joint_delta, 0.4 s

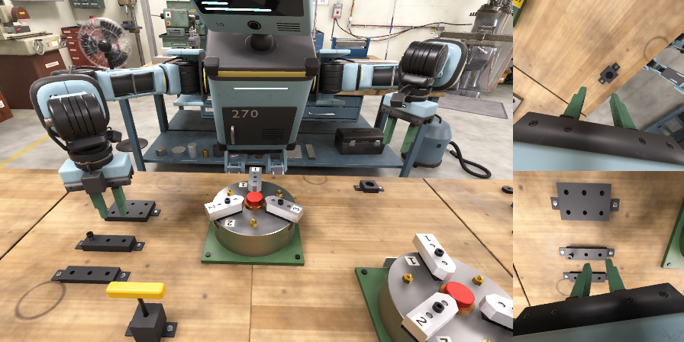R joints 125 49 -90 83 94 -95 23, 578 -337 104, 0 0 -100, -18 98 0, 26. L joints 134 71 -84 120 -76 104 -13, 410 345 172, 0 0 -100, -90 -44 0, 44. Torso joints 378. Base. Camera 1016 -58 480, -84 5 -54, 5 100 2

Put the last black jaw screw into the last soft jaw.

R462544508454470520115500 L499500499500499500500500 B500500500
